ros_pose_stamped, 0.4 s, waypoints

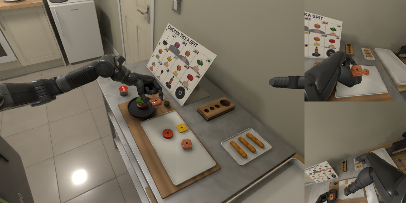R 505 -259 504, 28 77 -57, 81 -51 -29, 96, tips 15 -12 123, 21 106 124, 4 106 125, -13 107 122, -28 104 102. L 513 106 197, -2 -79 -62, -100 3 0, 24, tips 15 -20 125, 15 -73 126, 6 -45 63, -10 -42 56, -22 -42 51. Camera 189 -271 675, 45 55 -70, 78 -62 2
right_pose: {position: {x: 0.5052, y: -0.2586, z: 0.5035}, orientation: {x: -0.806, y: -0.369, z: -0.325, w: 0.328}}
right_gripper: {position: 0.0960}
right_thumb: {thumb_x: 0.0149, thumb_y: -0.0119, thumb_z: 0.1231}
right_index: {index_x: 0.0211, index_y: 0.1056, index_z: 0.1242}
right_middle: {middle_x: 0.0039, middle_y: 0.1062, middle_z: 0.1253}
right_ring: {ring_x: -0.0126, ring_y: 0.1067, ring_z: 0.1216}
right_little: {little_x: -0.0281, little_y: 0.1043, little_z: 0.1022}
left_pose: {position: {x: 0.5130, y: 0.1064, z: 0.1971}, orientation: {x: 0.628, y: -0.644, z: 0.304, w: 0.314}}
left_gripper: {position: 0.0241}
left_thumb: {thumb_x: 0.0149, thumb_y: -0.0198, thumb_z: 0.1245}
left_index: {index_x: 0.0151, index_y: -0.0734, index_z: 0.1255}
left_middle: {middle_x: 0.0065, middle_y: -0.0445, middle_z: 0.0631}
left_ring: {ring_x: -0.0100, ring_y: -0.0422, ring_z: 0.0561}
left_little: {little_x: -0.0219, little_y: -0.0420, little_z: 0.0505}

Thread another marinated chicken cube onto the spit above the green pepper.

right_pose: {position: {x: 0.5051, y: -0.2578, z: 0.5037}, orientation: {x: -0.806, y: -0.370, z: -0.326, w: 0.327}}
left_pose: {position: {x: 0.5454, y: 0.2451, z: 0.2161}, orientation: {x: 0.636, y: -0.635, z: 0.310, w: 0.311}}
left_gripper: {position: 0.0092}
left_thumb: {thumb_x: 0.0152, thumb_y: -0.0320, thumb_z: 0.1226}
left_index: {index_x: 0.0163, index_y: -0.0616, index_z: 0.1235}
left_middle: {middle_x: 0.0065, middle_y: -0.0445, middle_z: 0.0630}
left_ring: {ring_x: -0.0101, ring_y: -0.0424, ring_z: 0.0560}
left_little: {little_x: -0.0213, little_y: -0.0415, little_z: 0.0507}
